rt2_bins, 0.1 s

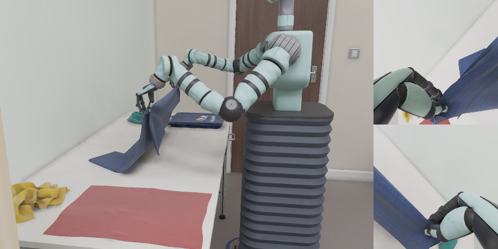R 543 -327 1068, 0 0 -100, 100 -1 0, 0, tips 13 31 105, 19 41 105, 3 40 104. L 547 287 1068, 0 0 -100, -100 1 0, 1, tips 14 -28 105, 18 -42 106, 4 -43 106. Base. Camera 186 1578 1359, 15 -96 -25, -99 -15 0

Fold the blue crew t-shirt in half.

0 127 128 126 128 127 128 255 128 128 128 128 128 128 128 128 128 128 128 126 128 127 128 255 128 128 128 128 128 128 128 128 128 128 128 128
